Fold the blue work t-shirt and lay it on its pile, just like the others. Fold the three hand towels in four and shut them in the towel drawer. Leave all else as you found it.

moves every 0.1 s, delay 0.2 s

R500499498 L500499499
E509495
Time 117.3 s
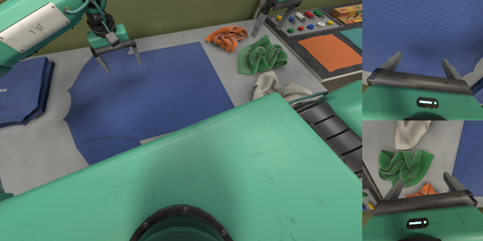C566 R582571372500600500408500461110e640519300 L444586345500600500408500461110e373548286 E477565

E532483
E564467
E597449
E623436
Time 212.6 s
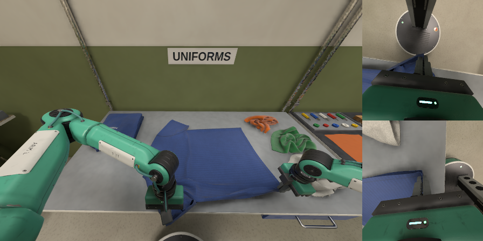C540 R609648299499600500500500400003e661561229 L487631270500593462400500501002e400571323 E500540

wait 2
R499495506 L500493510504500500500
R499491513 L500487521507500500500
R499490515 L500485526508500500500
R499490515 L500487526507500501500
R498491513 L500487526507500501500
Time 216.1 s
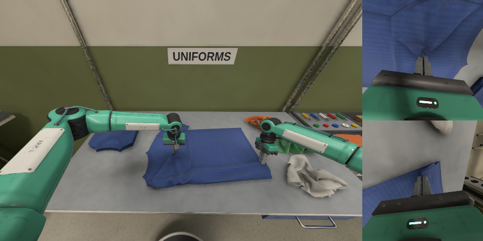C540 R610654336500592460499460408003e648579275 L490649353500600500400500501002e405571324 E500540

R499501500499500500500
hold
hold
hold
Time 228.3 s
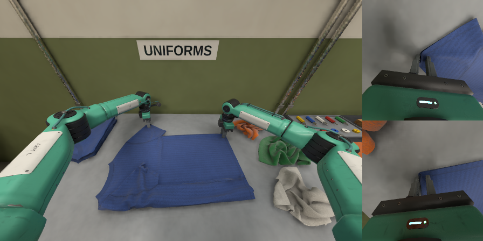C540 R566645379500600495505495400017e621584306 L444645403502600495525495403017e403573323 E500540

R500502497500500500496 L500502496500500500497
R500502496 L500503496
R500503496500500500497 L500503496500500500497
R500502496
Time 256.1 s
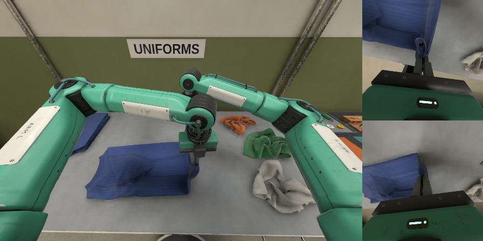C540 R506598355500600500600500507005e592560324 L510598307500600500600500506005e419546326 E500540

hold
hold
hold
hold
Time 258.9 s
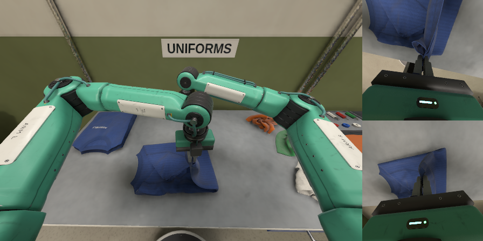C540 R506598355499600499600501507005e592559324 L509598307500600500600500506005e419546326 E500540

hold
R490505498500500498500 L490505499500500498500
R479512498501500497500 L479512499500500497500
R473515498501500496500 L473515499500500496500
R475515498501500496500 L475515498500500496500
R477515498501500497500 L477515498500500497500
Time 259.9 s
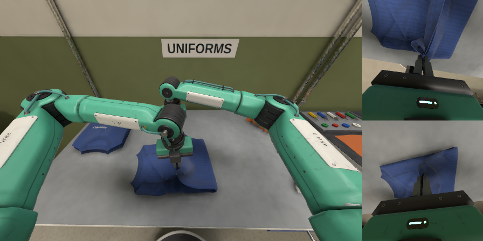C540 R490608354508600501599492506005e573562328 L494608307508600501599492506005e397556321 E500540

R480518498501500496500 L480518497500500496500
R480518497500500497500e474506500 L479518497500500496500
R480518497500500497500e472504500 L479518497500500497500
R479517497501500497500 L480518497501500497500
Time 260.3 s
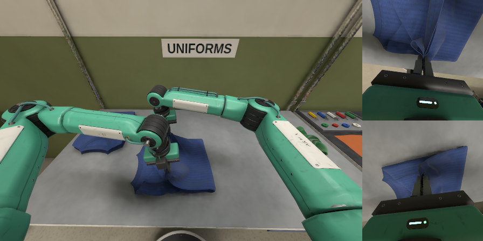C540 R481617354513599501599487506005e562565328 L484617306513599500599487506005e384563314 E500540

R480518497501500496500 L480518497501500496500
R480516497501500496500 L480517497500500496500e473508476
R480518496501500497500 L480518497500500497500
R480518497500500497500 L480517497500500497500
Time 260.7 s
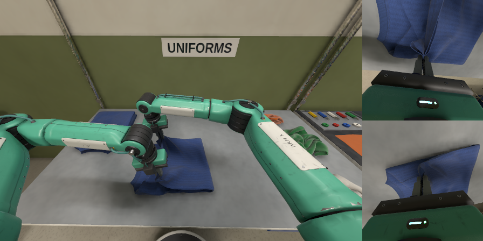C540 R472624353519598501598481506005e550567328 L475624305519598501598481506005e371568304 E500540

R480518498500500497500 L480518497500500497500
R479517497501500496500 L479517498501500496500
R479516496501500496500 L479517498501500496500
R479516497501499496500 L479516497500500496500
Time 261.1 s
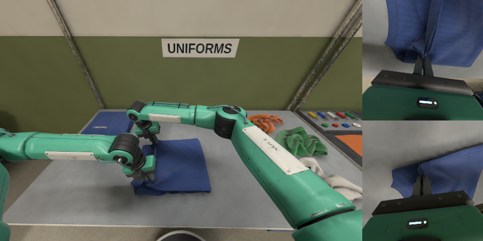C540 R463632352524597501597476506005e537571325 L466632305523597501597477506005e360572292 E500540

R481514498501499497500 L480514497500500497500
R489508498500500498500 L488508498501500498500
R497502498
L501500499
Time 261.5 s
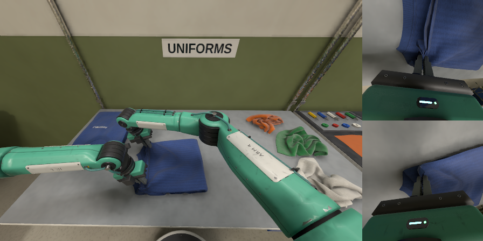C540 R454639352529596502595471506005e525575321 L457639304529596502596471506005e353574281 E500540

hold
hold
hold
L501499499
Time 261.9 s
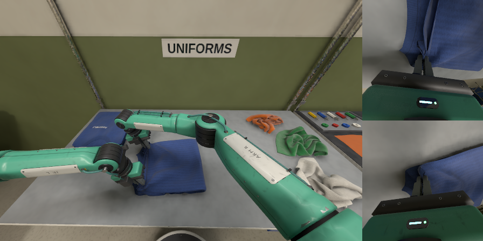C540 R454640352529596502595471506005e525575321 L457640304529596502595471506005e352574281 E500540

R502499499
hold
hold
hold
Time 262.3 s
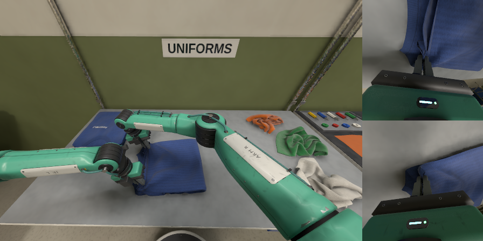C540 R454640352529596502595471506005e525575321 L457640304529596502595471506005e352574281 E500540

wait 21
R500499499500500500519 L501499499500500500519
R498499498500500502500 L499499499499500502500
R495498498500500505517 L495499498499500505513
R489494498500500509500 L488495498499500509500
R483490498500500513505 L482490498499500513504
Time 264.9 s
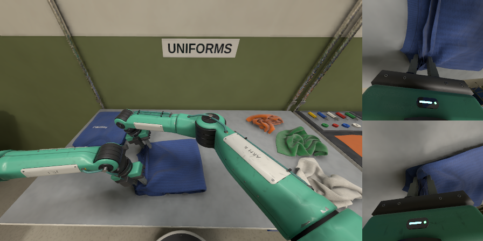C540 R453640351527596502596473506029e526575321 L457640304527596501596473506030e353574282 E500540

R486482498499500514500 L486482499500500514500e507484514
R495474500499500512506 L495474499500500513506
R502469502500501510500e519487508 L501469500499500511500
R505468502500500509500 L504469501499500508503
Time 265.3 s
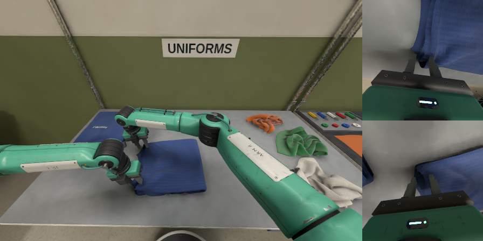C540 R447634351510599501599490506040e532574323 L451634304510599501599490506040e356568287 E500540

R507474502 L507474501
R511481502499500501505 L510481500500500502503
R516485502 L515486500
R521487503500500500503 L520488501
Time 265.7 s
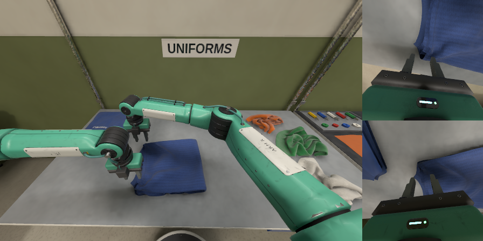C540 R449622352500600501600500507045e539569326 L452622304500600500600500507046e361562294 E500540

R527488504 L526488501
R531489504 L531489501500500500505
R535490504 L535490501e531492528
R539491505500500500505 L539492501
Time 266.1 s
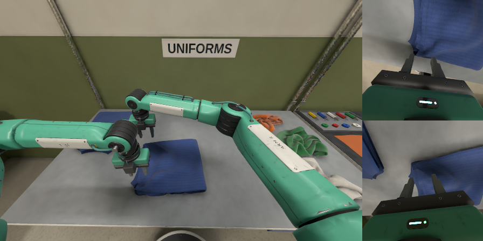C540 R459617354500600500600500506048e550567328 L461617305500600500600500506051e371560304 E500540

R544493505e539497502 L543493501
R548495505e543498500 L547495501500500500505
R551496506e547499497 L551496501
R550497506 L550497501
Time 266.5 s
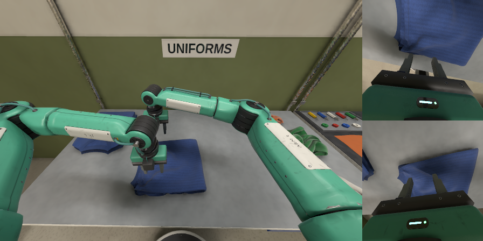C540 R476614356500600501600500506053e567566328 L478614305499600500600501506056e390557317 E500540

R532498503 L532498500
R511499500500500500503 L511499499
hold
hold
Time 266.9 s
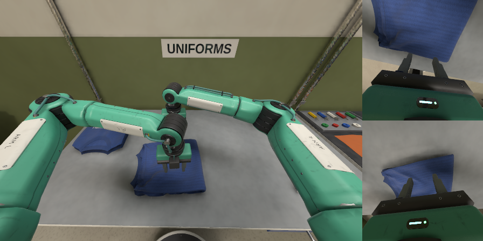C540 R492614358500600500600500506053e578567327 L494614306499600499600501507056e403557323 E500540

R500499499
hold
hold
hold
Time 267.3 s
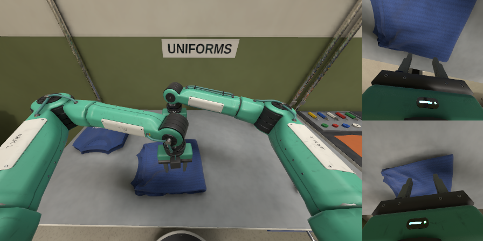C540 R492614358500600501600500506056e579566327 L494614306500600500600500506056e404557324 E500540

hold
hold
R515502500500500502497 L515502498500500501500
R529505500499500503496 L530505497500500503497
R536508501499500504500 L537508496500501504500
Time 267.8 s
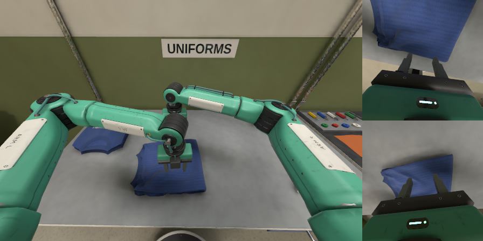C540 R492614358500600501600500506055e582567326 L495614306500600500600500507056e407558324 E500540

R532510500500500504500 L534510496500501504500
R527513499500500504500 L529512496500500504500
R524514499500500504500 L526514496500500503497
R523516500499500504497e524511489 L524516497501500503500
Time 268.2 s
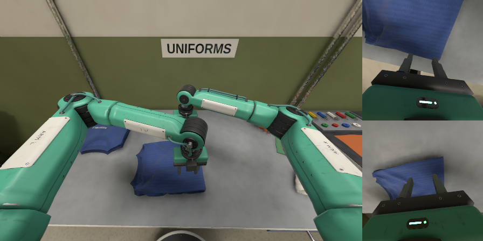C540 R506618359494600500600506506052e596572322 L509618305493600499600507506053e425559328 E500540

R521519499499500503500e522510489 L522519497501500503500
R519523498500500503500e519513489 L521523497500500503500
R515525498500500503500e515514490 L517525497500500502500
R508516499 L510516498500500501500
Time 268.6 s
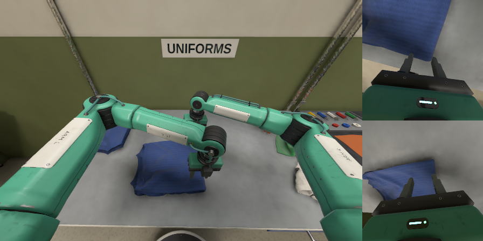C540 R516626359488599499599512506049e606576317 L519626304488599499599512506050e439563329 E500540

R502505499
hold
hold
hold
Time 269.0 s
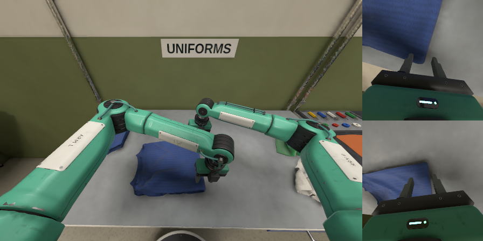C540 R519632358486599498599514506049e608579315 L523632303486599499599514506050e442566329 E500540

hold
L499499499
R498499500
hold
